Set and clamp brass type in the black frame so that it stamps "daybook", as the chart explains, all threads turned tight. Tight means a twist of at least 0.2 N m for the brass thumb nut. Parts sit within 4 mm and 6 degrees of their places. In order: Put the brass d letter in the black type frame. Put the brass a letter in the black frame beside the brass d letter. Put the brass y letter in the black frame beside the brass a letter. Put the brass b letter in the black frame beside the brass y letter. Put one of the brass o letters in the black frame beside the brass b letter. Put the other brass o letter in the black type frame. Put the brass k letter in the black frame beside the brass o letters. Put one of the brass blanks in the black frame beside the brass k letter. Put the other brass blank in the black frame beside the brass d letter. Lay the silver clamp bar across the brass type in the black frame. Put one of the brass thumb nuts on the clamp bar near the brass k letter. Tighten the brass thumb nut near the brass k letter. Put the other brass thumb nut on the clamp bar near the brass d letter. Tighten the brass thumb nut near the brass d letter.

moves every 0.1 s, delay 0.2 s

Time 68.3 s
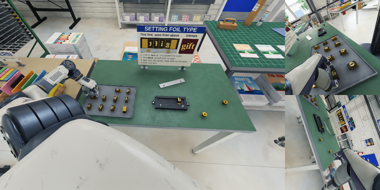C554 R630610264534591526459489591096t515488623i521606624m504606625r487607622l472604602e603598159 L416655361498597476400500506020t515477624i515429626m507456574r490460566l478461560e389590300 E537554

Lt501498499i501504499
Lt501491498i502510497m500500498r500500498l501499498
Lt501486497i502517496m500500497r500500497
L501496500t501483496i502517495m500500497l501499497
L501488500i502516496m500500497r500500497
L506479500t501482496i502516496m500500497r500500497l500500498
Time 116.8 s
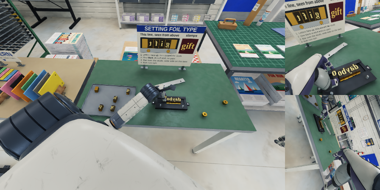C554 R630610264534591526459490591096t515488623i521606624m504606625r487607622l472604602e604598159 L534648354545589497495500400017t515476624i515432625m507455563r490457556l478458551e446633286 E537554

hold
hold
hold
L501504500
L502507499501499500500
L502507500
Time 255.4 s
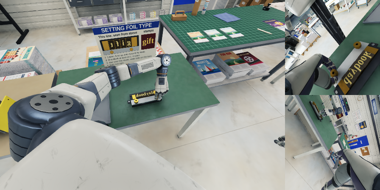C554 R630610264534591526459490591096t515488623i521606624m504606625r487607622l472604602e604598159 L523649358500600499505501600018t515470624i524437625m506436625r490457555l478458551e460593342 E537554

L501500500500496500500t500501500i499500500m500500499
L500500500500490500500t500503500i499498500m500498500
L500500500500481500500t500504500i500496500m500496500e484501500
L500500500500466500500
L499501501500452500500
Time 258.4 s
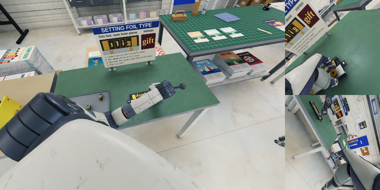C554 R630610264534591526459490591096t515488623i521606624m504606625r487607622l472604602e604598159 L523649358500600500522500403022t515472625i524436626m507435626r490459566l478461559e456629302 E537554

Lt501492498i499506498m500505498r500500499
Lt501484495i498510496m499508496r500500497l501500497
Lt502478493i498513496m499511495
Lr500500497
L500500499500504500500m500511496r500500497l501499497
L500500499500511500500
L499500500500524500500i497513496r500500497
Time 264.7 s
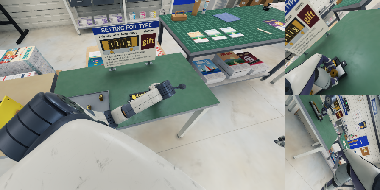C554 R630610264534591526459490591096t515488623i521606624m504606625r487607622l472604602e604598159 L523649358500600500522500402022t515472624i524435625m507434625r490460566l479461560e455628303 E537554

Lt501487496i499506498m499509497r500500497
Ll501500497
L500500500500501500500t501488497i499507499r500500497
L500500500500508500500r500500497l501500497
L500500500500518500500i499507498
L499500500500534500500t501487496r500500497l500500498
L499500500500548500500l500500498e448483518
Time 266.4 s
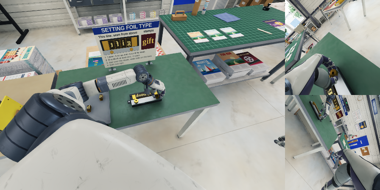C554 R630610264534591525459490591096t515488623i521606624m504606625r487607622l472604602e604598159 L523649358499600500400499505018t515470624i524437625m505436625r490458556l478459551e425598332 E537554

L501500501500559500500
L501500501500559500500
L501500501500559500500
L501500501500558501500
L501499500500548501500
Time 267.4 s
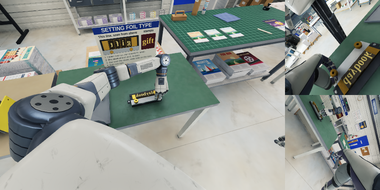C554 R630610264534591525459490591096t515488623i521606624m504606625r487607622l472604602e604598159 L523649358500600500505500600018t515470624i524436625m505436625r490457556l478459551e460592343 E537554

hold
hold
L501499500
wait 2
L501499500500499500500t500489497i499506498m501506498
L501499500500496500500t500498500i500501500m500501500
L501499500500489500500t500502500i500498500m500498500
L500499500500481500500t500503500i500497500m499497500
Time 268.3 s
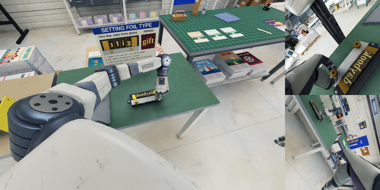C554 R630610264534591526459490591096t515488623i521606624m504606625r487607622l472604602e604598159 L523649358500600500502500600020t516471624i524435625m506435625r490457556l478459551e460593343 E537554

L500500500500466500500
L499500500500452500500
L498501500500444500500
L497500500500443500500e445505485
L498500499500442499500t500501500i500499500m501499500r500501502l500501502
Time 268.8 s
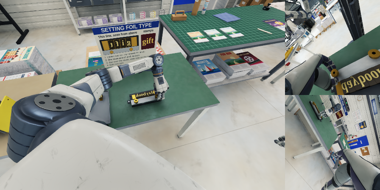C554 R630610264534591526459490591096t515488623i521606624m504606625r487607622l472604602e603598159 L523649358499600500447500584025t516473624i524433625m505433625r490457556l478459551e445596339 E537554

L499500499500442499500l501502503
L500501498500442499500m501499500r500502506l501502505e458504479
L500500498500442499500t500501500r500501503l500501503e472522469
L500500498500442500500m500499500r500501506l500500502e487538459
L500500499501442500500r500501505l500500502
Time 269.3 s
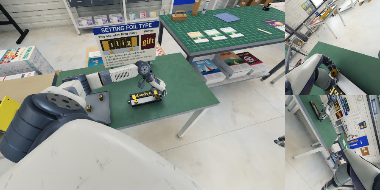C554 R630610264534591526459490591096t515488623i521606624m504606625r487607622l472604602e604598159 L523649358500600499400500495027t515474624i524432625m506432625r490459561l478461556e424599330 E537554

L500500500501441500500e511540462
L500500500501441500500
L500501500501440501500l500500502
L501500500501441501500r500500501
L501500500501442501500
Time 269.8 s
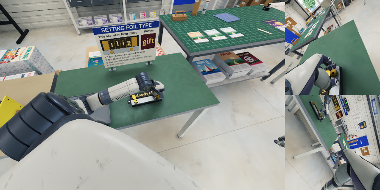C554 R630610264534591526459490591096t515488623i521606624m504606625r487607622l472604602e604598159 L523649358501600499440500420028t515475624i524432625m506431625r490460565l478461558e431619312 E537554

L501501500500444501500
L501501499500455502500
L501500499500469502500
L500500499500483502500
hold
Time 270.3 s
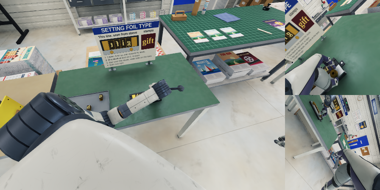C554 R630610264534591525459490591096t515488623i521606624m504606625r487607622l472604602e603598159 L523649358501600500516500401028t515475624i524432625m506431625r490460566l478461559e454629301 E537554

hold
hold
hold
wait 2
L499501500
hold
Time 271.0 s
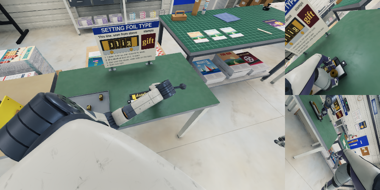C554 R630610264534591526459490591096t515488623i521606624m504606625r487607622l472604602e603598159 L523649357500600500522500402028t515475624i524432625m506431625r490460566l478461559e457629301 E537554

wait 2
Lt500497500i499504500m500505500
hold
Li500504500m500505500
Lt499497501i500499500m500499500
Lt499502501i500501500m500501500
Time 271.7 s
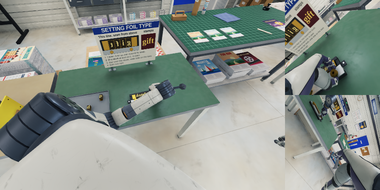C554 R630610264534591526459490591096t515488623i521606624m504606625r487607622l472604602e604598159 L523649358500600500522500402023t516472624i524434625m506434626r490460566l478461559e457629301 E537554

Lt500494498i499504499m500505498r500500499
Lt501486496i499508498m500509497r500500497l501500497
Lt502480494i499511497m500511496
L500500500500501500500r500500497
L500500500500508500500t501481494i498511497m500511496r500500497l501499498e489498505
L500500500500518500500l501499498
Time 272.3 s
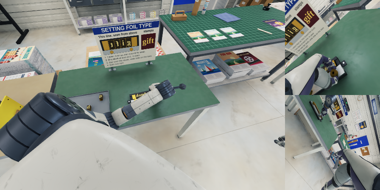C554 R630610264534591526459490591096t515488623i521606624m504606625r487607622l472604602e604598159 L523649358500600500521500402019t515470624i524436625m506436625r491460563l479461556e457629301 E537554

L500500500500535500500r499500497l500499498
L499501500500548500500m499511496r499500497l500500498
L499501500500557499500e440475524
L499501500500559499500t502481494i499510497r500499497l500499498
L499500500499559499500
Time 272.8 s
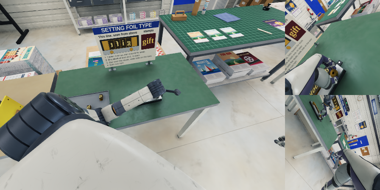C554 R630610264534591526459490591096t515488623i521606624m504606625r487607622l472604602e604598159 L523649358499600500454500411019t515470624i523436625m506436625r490460559l479460553e438624308 E537554

L499501501499559499500
L499501501499557499500r500499499l500499499
L499500501500556499500
L499501501500556499500e507477527
L499501501499556499500r500499499
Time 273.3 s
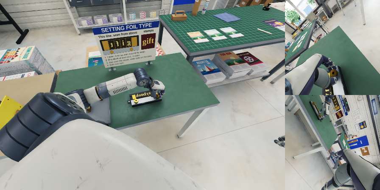C554 R630610264534591526459490591096t515488623i521606624m504606625r487607622l472604602e604598159 L523649358499600500403499478019t515470624i524437625m506436625r490458557l478458551e423606324 E537554

L500501502499557500500
L500501502499558500500
L500500501500559500500
L500501501500558500500
L501501501500559501500
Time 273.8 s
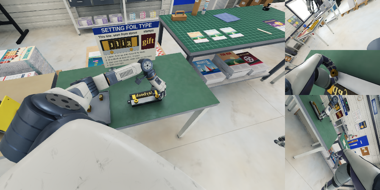C554 R630610264534591525459490591096t515488623i521606624m504606625r487607622l472604602e604598159 L523650358500600500425500566019t515470624i524436625m506436625r490458556l478458551e438601335 E537554

L501500501499559501500
L501500501499548501500
L501500501500535501500e529485510
L500500501500519501500
hold
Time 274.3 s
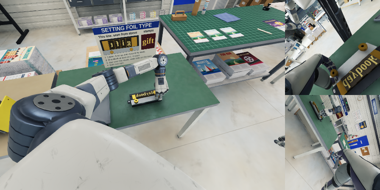C554 R630610264534591525459490591096t515488623i521606624m504606625r487607622l472604602e603598159 L523650358501600500499500600019t516470624i524436625m506437625r490458556l478458551e458595341 E537554

hold
hold
hold
L500500501501499500500t500484495i498509497m500508497
L500500501501496500500t500493498i499504499m500504499
L500500501500490500500t500501500i500499500m500499500
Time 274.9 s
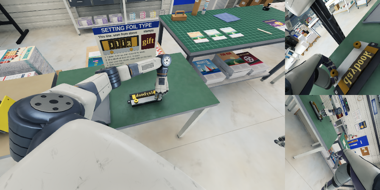C554 R630610264534591526459490591096t515488623i521606624m504606625r487607622l472604602e604598159 L523650358500600500505500600019t515470624i524436625m506436625r490458556l478458551e460594342 E537554

L500500501500481500500t500503500i500497500m500498500
L500501501500466500500t501504500i500496500m500496500
L499501500500452500500e456508492
L498500499500444500500
L498500499500442499500r500500501l500500501
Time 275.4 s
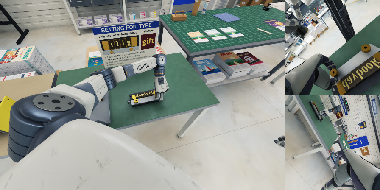C554 R630610264534591526459490591096t515488623i521606624m504606625r487607622l472604602e603598159 L523650358499600500464500593027t516474624i524432625m506432626r490458556l478458551e450596340 E537554

L499500499500442499500r500500503l501502503
L500500499500442499500t499501500r500501503l501503504
L500499499500443499500r500502507l500502505
L501499498500445499500e471515473
L501500497500444499500l500500503e487537459
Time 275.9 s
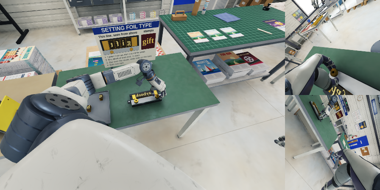C554 R630610264534591526459490591096t515488623i521606624m504606625r487607622l472604602e604598159 L522650358499600500401499514029t515475624i524432625m506431626r490459562l478461556e427598332 E537554

L501501498500443499500r500500502e502547454
L500501499501441500500m501500499r500500502l501500502
L500500500501441501500
L501500500501440501500
L501499500501440501500
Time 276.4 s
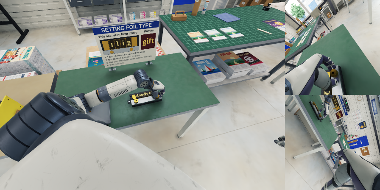C554 R630610264534591526459490591096t515488623i521606624m504606625r487607622l472604602e604598159 L523650358500600499424500435029t515475624i524432625m506432625r490460566l479461559e427616314 E537554

L501500499501441501500
L501499499501443501500
L501500499500454501500
L501500499500467501500
L501500500500482501500
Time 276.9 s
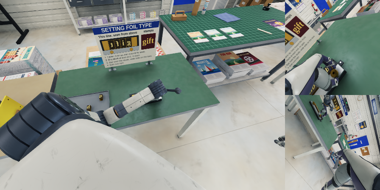C554 R630610264534591526459490591096t515488623i521606624m504606625r487607622l472604602e603598159 L523649358501600500507500400029t515475624i524432625m507431625r490460566l479461559e452629301 E537554

hold
hold
hold
Lt500496500i500505500m500504500
hold
Li500506500m500504500
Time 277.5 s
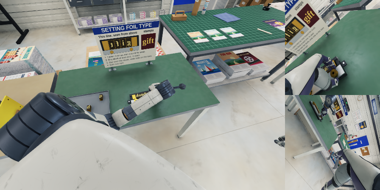C554 R630610264534591526459490591096t515488623i521606624m504606625r487607622l472604602e604598159 L523649358500600500522500403029t515475624i524432625m507432625r490460566l479461559e458630299 E537554

Lt500497500i500506500
Li499502499
Lt501489497i498505498m499505498r500500498l500500499
Lt502482494i498509496m499508496r500500497l500500497
Lt502480493i498511496m499509496
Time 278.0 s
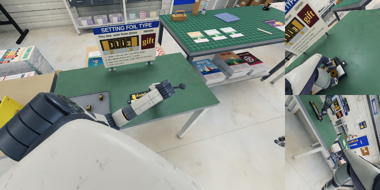C554 R630610264534591526459490591096t515488623i521606624m504606625r487607622l472604602e604598159 L523649358500600500522500402020t515471624i524436625m506435625r490460565l479461559e457630299 E537554

L499500499500504500500t502480494i499512497m500510497r500500497
L499500499500511500500t502481494r500500497l501499498
L499500500500524500500l501499498
L499500500500540500500r500500497l501499498e455489515
L499500500500552500500l500500498
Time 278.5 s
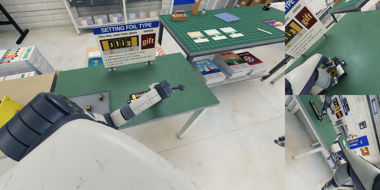C554 R630610264534591526459490591096t515488623i521606624m504606625r487607622l472604602e603598159 L523650358500600500501500400018t516470624i525437626m506436625r490460561l479460555e453629300 E537554

L499501500500558500500r500499497l500500498
L499501500499559499500
L499500500499559499500i497511496l500499498
L499501500499558499500t500481494r499499498
L499501500499557499500
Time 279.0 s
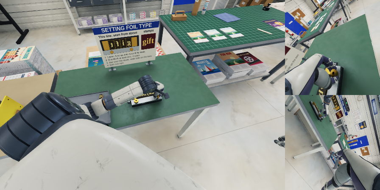C554 R630610264534591526459490591096t515488623i521606624m504606625r487607622l472604602e604598159 L523650358499600500425500434018t516470624i525437626m506436625r491459558l479459552e428617313 E537554

L498501501499557499500
L498501501499557499500r500498499e511479528
L499501501500558499500
L500501501500559500500
L500500501500559500500
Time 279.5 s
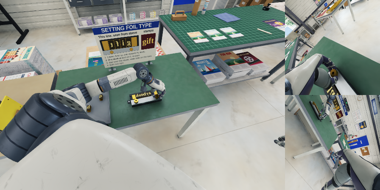C554 R630610264534591526459490591096t515488623i521606624m504606625r487607622l472604602e603598159 L522650358500600501405500532018t515470624i524437625m506436625r490457556l478459551e428604328 E537554

L500500501499559500500
L500500501499559500500
L500500501499559501500
L501500501500554501500
L501500501500541501500e536485511
